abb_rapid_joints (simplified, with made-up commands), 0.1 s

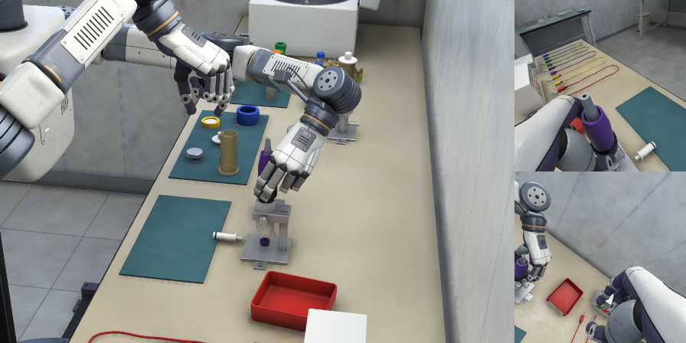R joints 122 56 -80 115 -90 97 -122, 471 -223 375, 0 0 -100, 100 0 0, 15, tips 15 26 124, 15 68 125, 6 44 74, -10 40 66, -22 39 59. L joints 85 4 -78 45 122 -94 -51, 552 -47 144, -40 9 -91, 22 98 0, 33, tips 15 -22 124, 24 -70 125, 6 -70 125, -10 -40 64, -21 -39 58. Torso joints 597. Camera 712 -1379 897, -12 87 -47, 99 15 2
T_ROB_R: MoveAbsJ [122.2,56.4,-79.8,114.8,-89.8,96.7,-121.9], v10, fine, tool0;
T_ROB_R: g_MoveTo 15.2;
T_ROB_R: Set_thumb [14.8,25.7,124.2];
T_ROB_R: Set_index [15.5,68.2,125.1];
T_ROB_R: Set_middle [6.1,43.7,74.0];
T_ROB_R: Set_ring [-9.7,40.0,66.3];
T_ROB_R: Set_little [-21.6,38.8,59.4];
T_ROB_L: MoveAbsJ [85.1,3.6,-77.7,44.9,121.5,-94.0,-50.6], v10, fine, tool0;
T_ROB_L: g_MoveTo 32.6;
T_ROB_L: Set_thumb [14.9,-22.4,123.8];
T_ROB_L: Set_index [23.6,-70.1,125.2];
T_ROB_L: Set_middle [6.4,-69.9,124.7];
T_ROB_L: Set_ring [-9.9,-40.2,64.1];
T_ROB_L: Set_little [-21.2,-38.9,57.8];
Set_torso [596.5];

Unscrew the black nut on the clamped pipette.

T_ROB_R: MoveAbsJ [122.2,56.3,-79.9,114.7,-89.9,96.7,-121.8], v10, fine, tool0;
T_ROB_R: Set_thumb [14.7,25.6,124.2];
T_ROB_R: Set_index [15.2,68.5,125.1];
T_ROB_R: Set_middle [6.1,43.6,74.1];
T_ROB_R: Set_ring [-9.7,40.2,66.7];
T_ROB_R: Set_little [-20.6,38.8,59.1];
T_ROB_L: MoveAbsJ [84.9,8.7,-79.1,53.0,122.4,-86.2,-42.1], v400, fine, tool0;
T_ROB_L: g_MoveTo 17.0;
T_ROB_L: Set_thumb [17.0,-48.7,116.2];
T_ROB_L: Set_index [21.7,-56.7,121.5];
T_ROB_L: Set_middle [5.3,-57.5,120.3];
T_ROB_L: Set_ring [-9.9,-40.2,61.3];
T_ROB_L: Set_little [-20.1,-39.4,55.4];
